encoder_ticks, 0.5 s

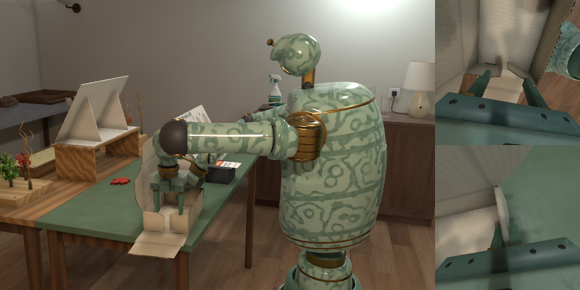R joints 78 33 -94 105 59 -84 102, 551 -110 40, 54 4 -84, 10 -99 1, 9. L joints 103 26 -111 96 115 -83 6, 502 111 84, 0 0 -100, -100 -6 0, 69. Torso joints 268. Base. Camera 2 1325 646, 26 -93 -25, -96 -27 2
2938,2418,973,3245,2716,1091,3213,9,3225,2345,784,3136,3351,1108,2119,69,268,0,0,2048

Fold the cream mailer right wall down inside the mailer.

2932,2418,973,3232,2709,1102,3205,0,3289,2405,779,3209,3404,1097,2238,8,267,0,0,2048
